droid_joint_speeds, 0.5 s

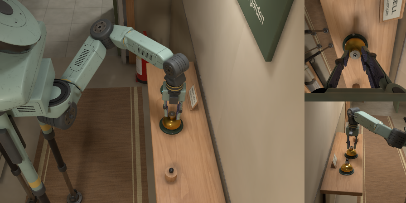R joints -64 110 77 111 66 94 -132, 659 34 80, 0 0 -100, 99 -13 0, 34. Torso joints 591. Camera 522 -790 1049, 5 67 -74, 100 -6 1

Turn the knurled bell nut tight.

[0.01, -0.05, -0.03, 0.00, 0.03, 0.05, 0.37, 1.00, 0.000]
